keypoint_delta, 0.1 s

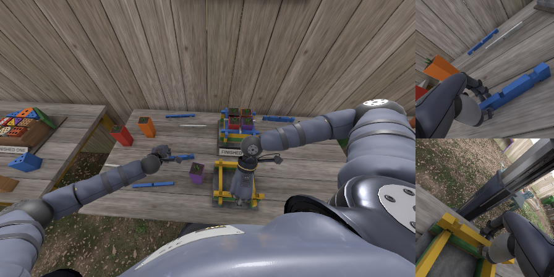R 125 582 138, -12 99 0, -11 -2 -99, 9, tips 14 34 124, 24 57 126, 6 59 125, -10 43 56, -22 42 51. L -215 666 347, -1 99 10, 11 10 -99, 18, tips 15 -30 125, 24 -63 126, 6 -64 125, -10 -40 66, -22 -39 60. Base. Camera 701, 0 82 58, 100 0 0

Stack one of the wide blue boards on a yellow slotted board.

R501506499499500492501500509t504519493i498489496m500492496r500500500l501500500 L500507499499499509501501491t500495500i500506500m500505500r500500500l500500500 B500500500
